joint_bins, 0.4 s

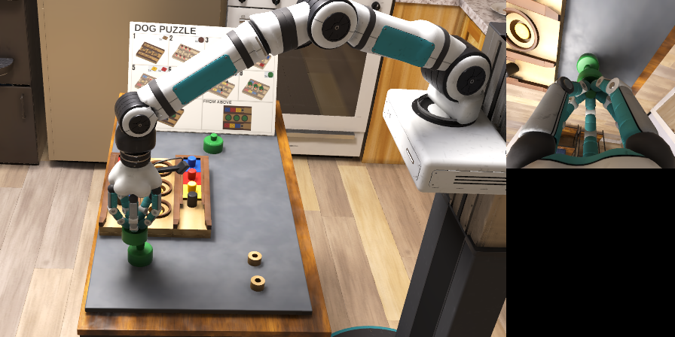R joints -15 62 59 0 58 -39, 736 177 128, 0 0 -100, 60 80 0, 12, tips 0 -14 146, 14 -5 147, 9 12 147, -8 11 146, -13 -4 146. Torso joints 839. Base. Camera 668 1356 1033, -12 -83 -54, -99 8 9

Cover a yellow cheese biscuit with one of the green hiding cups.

154 105 175 128 104 102 0 128 128 128 128 128 128 128 128 128 128 128 128 128 128 128 128 128 128 128
